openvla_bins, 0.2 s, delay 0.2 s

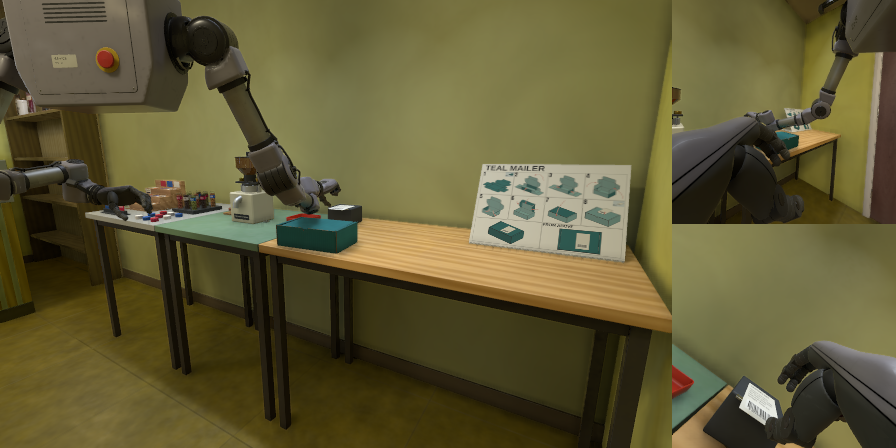R -19 -106 1457, 37 57 73, 35 -82 45, 43, tips 15 18 124, 23 77 125, 5 75 125, -11 40 66, -27 37 60. L -621 -39 1069, 65 68 -34, -76 54 -36, 48, tips 15 -16 124, 23 -79 125, 5 -78 125, -14 -79 122, -35 -79 109. Base. Camera 1110, -2 -98 -21

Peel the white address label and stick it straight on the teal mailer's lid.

131 136 134 128 128 128 85 128 129 128 128 127 128 128 127 128 128 128 128 128 128 128 128 128 128 128 128 128 128 128 128 128 128 128 128 128 128 128 128 128 128 128 128 128 128 128 128
